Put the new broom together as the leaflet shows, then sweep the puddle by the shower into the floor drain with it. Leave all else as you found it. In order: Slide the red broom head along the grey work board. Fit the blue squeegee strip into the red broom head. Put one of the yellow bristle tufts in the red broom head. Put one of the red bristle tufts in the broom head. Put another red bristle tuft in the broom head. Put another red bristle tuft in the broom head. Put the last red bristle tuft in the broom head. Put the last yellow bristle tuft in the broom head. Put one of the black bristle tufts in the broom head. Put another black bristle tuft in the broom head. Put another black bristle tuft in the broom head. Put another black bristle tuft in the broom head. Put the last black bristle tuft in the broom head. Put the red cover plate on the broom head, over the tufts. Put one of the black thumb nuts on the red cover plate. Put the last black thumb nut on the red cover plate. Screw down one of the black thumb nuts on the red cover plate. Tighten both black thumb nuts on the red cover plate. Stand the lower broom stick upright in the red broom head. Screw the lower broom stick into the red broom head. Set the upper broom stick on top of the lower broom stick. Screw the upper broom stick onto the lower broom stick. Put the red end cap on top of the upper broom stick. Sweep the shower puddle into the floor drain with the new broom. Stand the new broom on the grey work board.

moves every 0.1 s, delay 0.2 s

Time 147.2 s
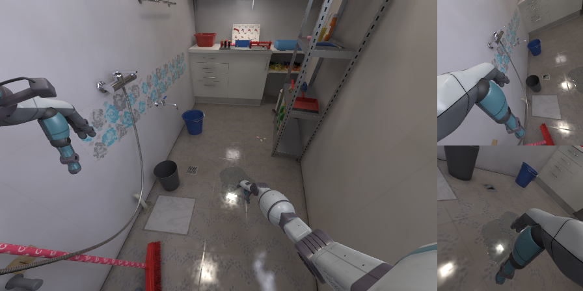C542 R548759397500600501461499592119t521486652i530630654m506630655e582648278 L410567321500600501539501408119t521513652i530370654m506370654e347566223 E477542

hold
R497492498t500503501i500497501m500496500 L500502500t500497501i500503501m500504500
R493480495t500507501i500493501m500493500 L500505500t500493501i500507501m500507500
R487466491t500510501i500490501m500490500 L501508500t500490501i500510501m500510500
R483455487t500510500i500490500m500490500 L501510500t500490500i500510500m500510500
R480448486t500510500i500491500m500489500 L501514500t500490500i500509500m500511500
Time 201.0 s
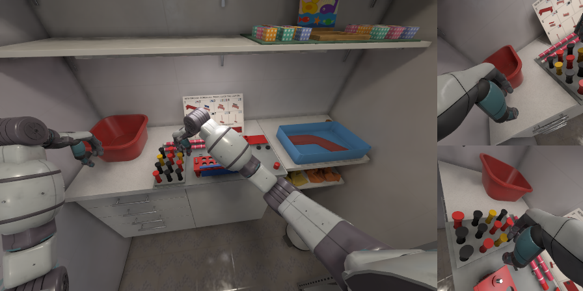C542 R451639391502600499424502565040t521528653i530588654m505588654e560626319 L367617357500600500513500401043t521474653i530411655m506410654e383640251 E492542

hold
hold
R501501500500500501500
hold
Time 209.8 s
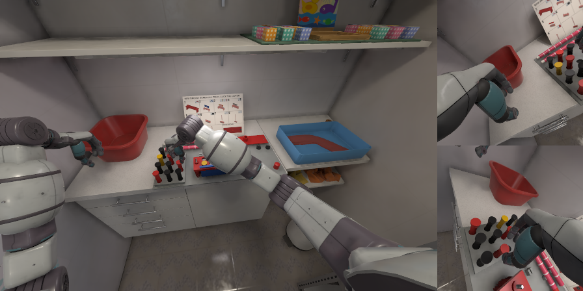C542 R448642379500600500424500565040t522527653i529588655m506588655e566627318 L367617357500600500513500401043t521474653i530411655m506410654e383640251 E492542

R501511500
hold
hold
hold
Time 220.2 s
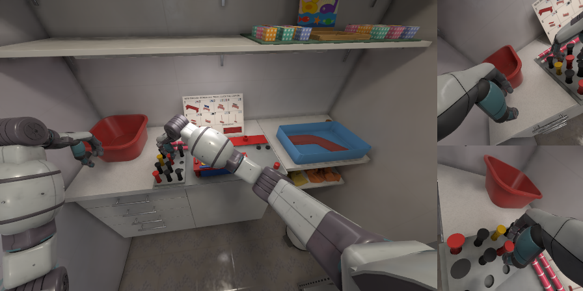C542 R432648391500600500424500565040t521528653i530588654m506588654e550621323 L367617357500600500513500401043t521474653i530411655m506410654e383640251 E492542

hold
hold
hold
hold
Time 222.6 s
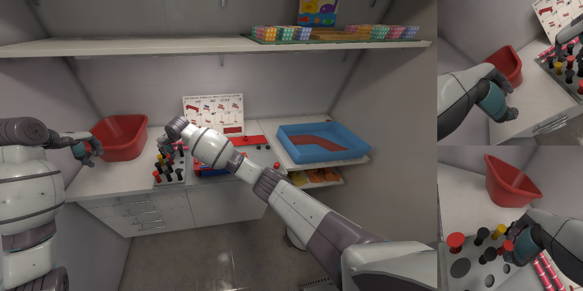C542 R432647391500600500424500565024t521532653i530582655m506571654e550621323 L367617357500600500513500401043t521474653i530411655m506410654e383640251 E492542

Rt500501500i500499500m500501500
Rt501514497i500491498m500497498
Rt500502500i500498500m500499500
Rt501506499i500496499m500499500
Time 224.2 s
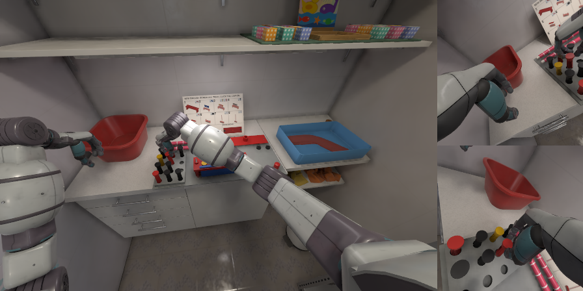C542 R432640391500600500424500565012t521539652i529582655m507560651e550618325 L367617357500600500513500401043t521474653i530411655m506410654e383640251 E492542

R503450500
R517458497500504500500
R534472494499508500500
R548488492499511500500t504523492i500476492m500501501e537505497
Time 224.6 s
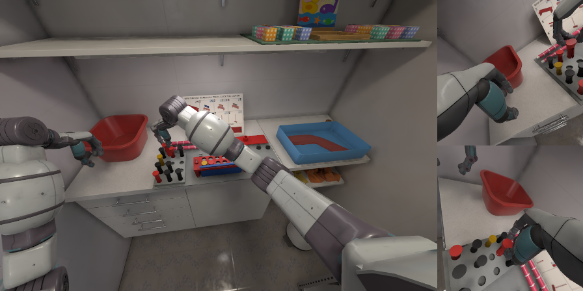C542 R433623391500600500424500565012t521539653i529583655m507560651e549613329 L367617357500600500513500401043t521474653i530411655m506410654e383640251 E492542

R554495491500512500500t505526490i500474491
R556500491500513500500t505529489i499472490m500499500
R556501491499513499500t506530488i499471489
R555501491499513499500
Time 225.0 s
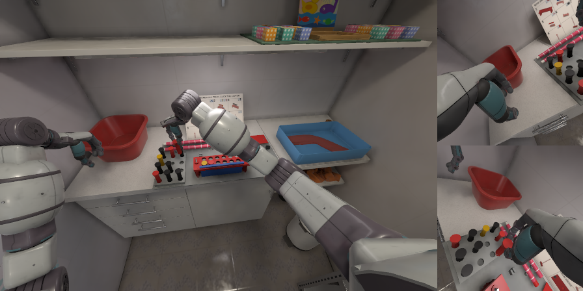C542 R452618388500600501435499576011t521540652i531583655m506561652e561614328 L367617357500600500513500401043t521474653i530411655m506410654e383640251 E492542

R555500491500513499500
R556501490500513500500
R556501490499512499500
R556504491499512499500
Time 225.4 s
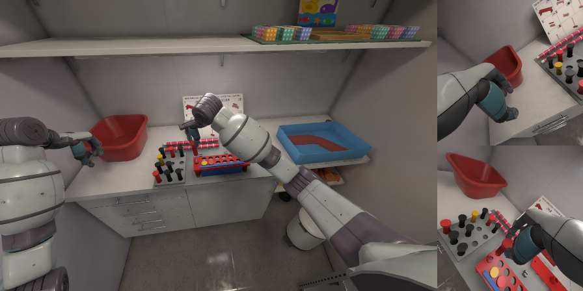C542 R477618383499600501452499588010t520541652i533582655m506560652e583620320 L367617357500600500513500401043t521474653i530411655m506410654e383640251 E492542

R552507492499511499500
R540515493499508499500
R525519496e524504483
R511516498t508526491i497472490m500500501e513502490
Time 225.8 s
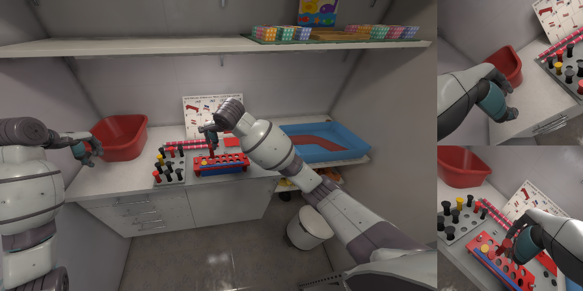C542 R497621380499600500465500594010t520541652i533582655m506560652e597622312 L367617357500600500513500401043t521474653i530411655m506410654e383640251 E492542

R503507500t507520494i497476492m500502502e505500497
Rt508521493i497475491m500502501
Rt507520493i497476492
R500500500500501500500
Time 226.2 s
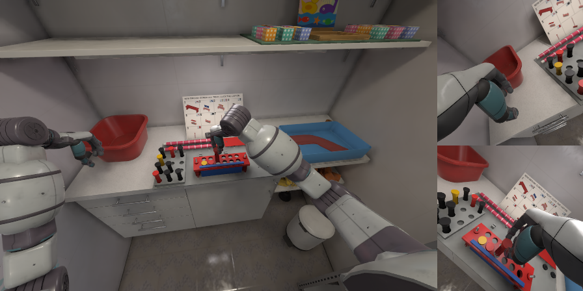C542 R500625379500600500465500594012t522539653i531582655m506561653e601623309 L367617357500600500513500401043t521474653i530411655m506410654e383640251 E492542

hold
hold
R503502501500500503500t504523492
R507504502500500506500
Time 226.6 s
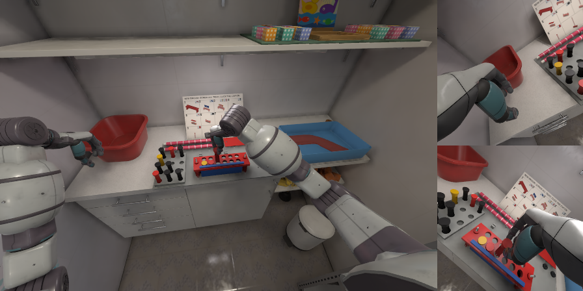C542 R500625379500600500466500594013t524539653i530583655m506562653e601623309 L367617357500600500513500401043t521474653i530411655m506410654e383640252 E492542

R508508502500500506500t504525491i499474491m499500500
R506511501500500504500t504526491
R502515500i500473491m500499500
R500519500500500501500t504527490i500473490
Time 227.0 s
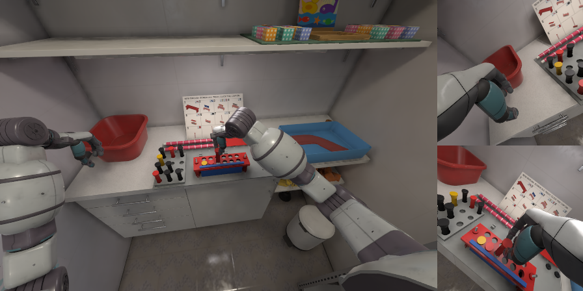C542 R502627380494600500466498594013t523539652i529583655m506562653e604624306 L367617357500600500513500401043t521474653i530411655m506410654e383640252 E492542

R499524500i500472490
R500528500t504528490
R501528500i499471489m500499499
R501523500t506529489
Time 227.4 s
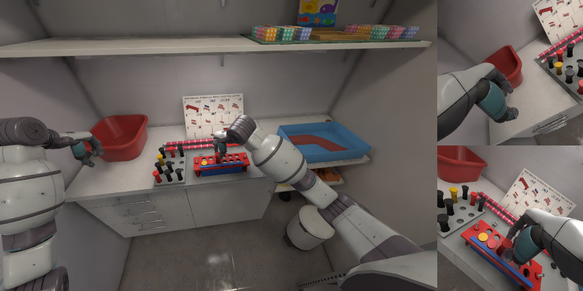C542 R502635380492600499466498594012t522539652i531582655m506561653e606627302 L367617357500600500513500401043t521474653i530411655m506410654e383640251 E492542

R500515500i497471489
Rt507530488i497470488
hold
hold
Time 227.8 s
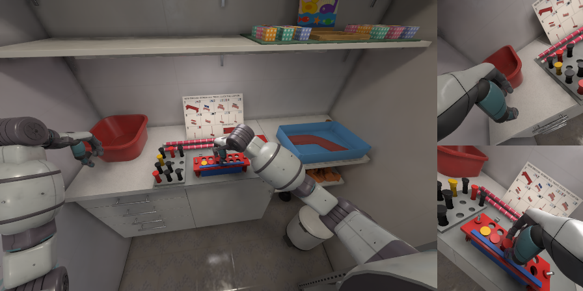C542 R502643380492600500466498594012t521540652i530582655m506561652e606631297 L367617357500600500513500401043t521474653i530411655m506410654e383640252 E492542

Rt507527490i499471489m500501500
Rt504514496i500485496m500501500
Rt499500500i501500500m500499500
Rt499500500m500501500
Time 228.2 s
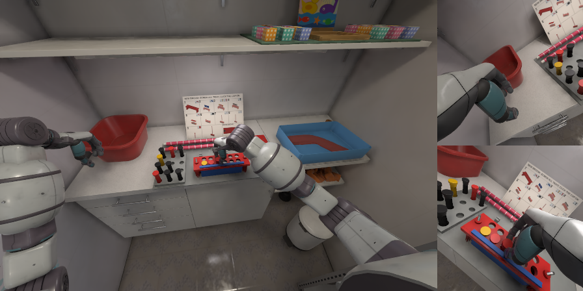C542 R502643380492600500466498594012t521539652i529583655m506561652e606631297 L367617357500600500513500401043t521474653i530411655m506410654e383640252 E492542

Rt500500499i499501500
Rt500500499m500502500
Rt500499500i500501500m500502500
Rt500495500i500504499m500505500
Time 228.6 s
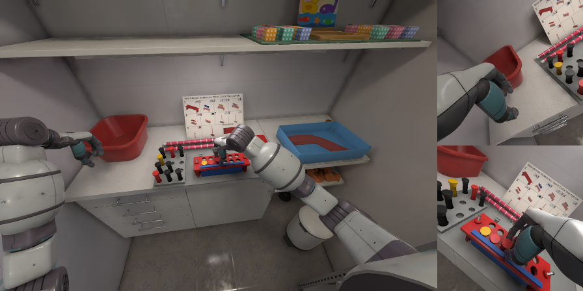C542 R502643380492600500466498594015t521538652i530585655m506562652e606631297 L367617357500600500513500401043t521474653i530411655m506410654e383640251 E492542

Rt501491501i500508499m500513501
Rt501490501i500509500m500520502
Rt501494501i500505500m500517502
Rt500498500i500501500m500512501
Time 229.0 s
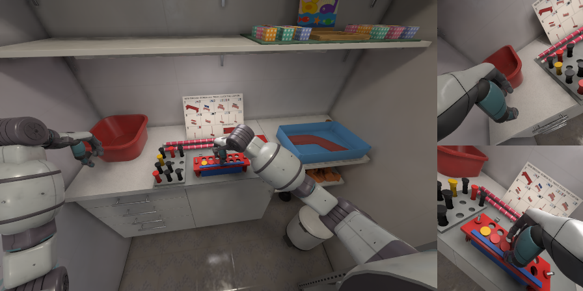C542 R502643380492600500466498594034t521529653i530592655m506576653e606631297 L367617357500600500513500401043t521474653i530411655m506410654e383640252 E492542

Ri500498500
Ri500497500m500503500
Ri500497500
R498493500500499500500i500497500
